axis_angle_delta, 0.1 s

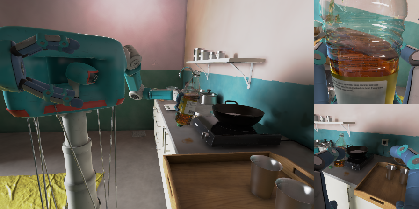R 455 -47 360, 6 100 0, 71 -4 -70, 118, tips 0 -49 122, 53 0 123, 0 83 118, -83 0 118. L 271 486 183, 85 -52 -2, -27 -47 84, 100, tips 0 55 124, 60 0 124, 0 -59 124, -55 0 124. Camera 809 -103 367, -78 58 -24, 59 81 2

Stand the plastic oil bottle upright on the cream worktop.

right position: 0.0 -0.1 0.0; rotation: 0.94 0.22 0.27 0.1; gripper: 11.9; thumb: 0.0 0.0 0.0; index: 0.0 0.0 0.0; middle: 0.0 0.1 0.0; ring: 0.0 0.0 0.0
left position: 0.3 -1.2 -2.4; rotation: 0.84 -0.54 0.06 8.3; gripper: 8.6; thumb: 0.0 -0.7 0.1; index: -1.4 0.0 0.1; middle: 0.0 1.7 0.1; ring: 1.5 0.0 0.0
